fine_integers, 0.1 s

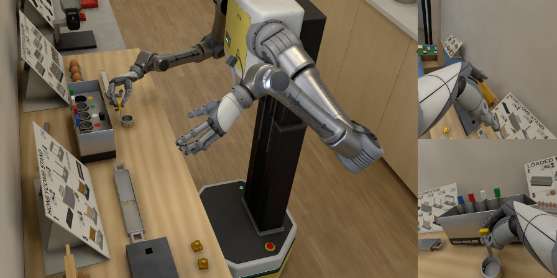R 519 -181 113, 24 75 -61, 97 -14 20, 8, tips 16 38 134, 26 62 136, 7 62 135, -11 43 68. L 427 478 495, 74 -36 -56, -41 -91 5, 104, tips 9 10 133, 25 -112 135, 6 -113 135, -11 -113 131. Base. Camera 694 1385 1267, -26 -72 -65, -95 29 6
51855,-18077,11326,-18057,-17180,-10662,790,1642,3781,13448,2576,6190,13618,658,6193,13528,-1065,4318,6831,42724,47791,49454,25336,-5084,13254,10370,877,988,13310,2491,-11247,13484,647,-11254,13532,-1140,-11325,13128,0,0,0

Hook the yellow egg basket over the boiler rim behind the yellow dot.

51871,-18054,11305,-18059,-17187,-10671,0,1819,5253,12964,2385,5277,13339,606,5529,13263,-1065,4318,6531,42754,47796,49448,25343,-5092,13264,10370,878,986,13311,2493,-11249,13484,647,-11251,13532,-1141,-11324,13128,4,-12,1
